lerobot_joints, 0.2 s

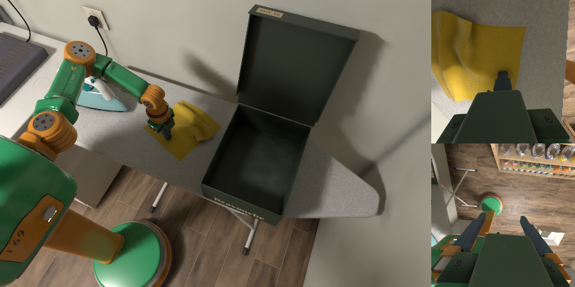R joints 154 23 -129 60 -38 115 -152, 336 -179 1278, 0 0 -100, 0 -100 0, 80. L joints 89 119 -118 115 76 -64 -11, 161 414 893, 0 2 -100, -19 -98 -2, 0. Torso joints 867. Camera 521 51 1722, -21 43 -88, 92 40 -2
{"right_j1.pos": 154.1, "right_j2.pos": 23.1, "right_j3.pos": -128.6, "right_j4.pos": 59.7, "right_j5.pos": -38.3, "right_j6.pos": 114.9, "right_j7.pos": -152.2, "right_grip.pos": 100, "left_j1.pos": 89.2, "left_j2.pos": 118.7, "left_j3.pos": -118.1, "left_j4.pos": 115.0, "left_j5.pos": 76.0, "left_j6.pos": -64.1, "left_j7.pos": -11.5, "left_grip.pos": 0, "t1.pos": 866.8}

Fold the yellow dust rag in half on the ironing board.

{"right_j1.pos": 154.1, "right_j2.pos": 23.1, "right_j3.pos": -128.6, "right_j4.pos": 59.5, "right_j5.pos": -38.3, "right_j6.pos": 115.0, "right_j7.pos": -152.3, "right_grip.pos": 100, "left_j1.pos": 86.6, "left_j2.pos": 120.3, "left_j3.pos": -120.4, "left_j4.pos": 126.6, "left_j5.pos": 69.3, "left_j6.pos": -63.4, "left_j7.pos": -0.2, "left_grip.pos": 0, "t1.pos": 866.4}
